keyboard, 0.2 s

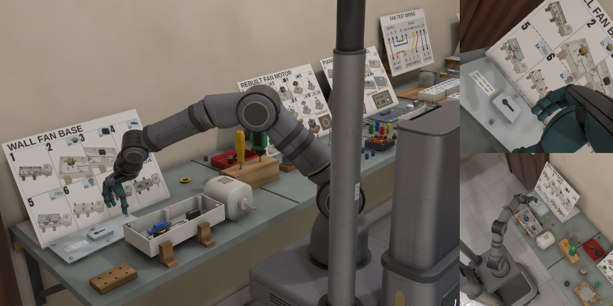R -324 596 1188, 2 100 0, -71 1 70, 51, tips 13 8 104, 18 71 105, 4 71 105. Base. Camera 703, -2 36 93, 100 5 0

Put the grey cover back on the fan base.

> a28 f19 w10
